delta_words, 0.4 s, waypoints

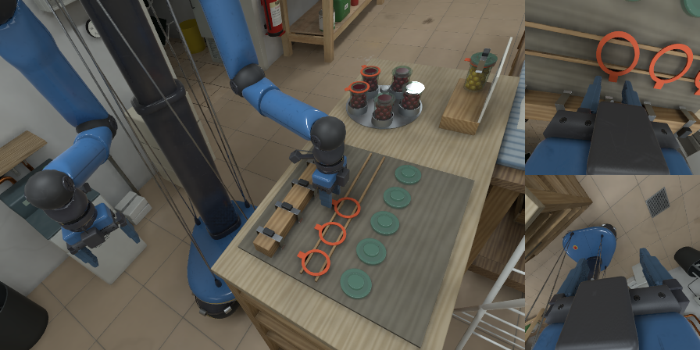R -470 584 365, 0 100 0, -86 0 -52, 94. L 60 678 518, 0 100 0, -57 0 -82, 40. Base. Camera 719, -14 73 67, 98 19 0

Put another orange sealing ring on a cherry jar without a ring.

R right 0 L left 1 down 11 ccw 1 B500500500
